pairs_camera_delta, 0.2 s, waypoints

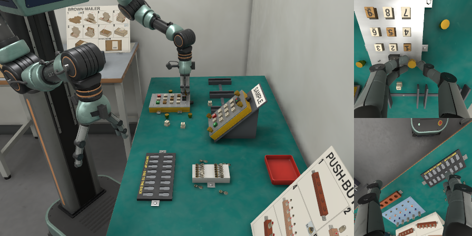R -199 73 791, 4 84 54, 61 -45 66, 126, tips 0 -75 146, 12 74 147, -12 74 147. L 41 -127 1361, 4 85 53, 10 -53 84, 19, tips 0 18 146, 12 -17 146, -12 -17 147. Base. Camera 679, -4 -84 -54

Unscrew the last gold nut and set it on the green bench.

R: position x=+0 y=+0 z=+0 rotation rx=+0.0 ry=+0.0 rz=-0.1 | L: position x=+1 y=-1 z=+0 rotation rx=+1.6 ry=+23.2 rz=+14.7 grip=+1 thumb thumb_x=+0 thumb_y=+0 thumb_z=+0 index index_x=+0 index_y=+0 index_z=+0 middle middle_x=+0 middle_y=+0 middle_z=+0 | base forward=+0 left=+0 turn_left=+0.0
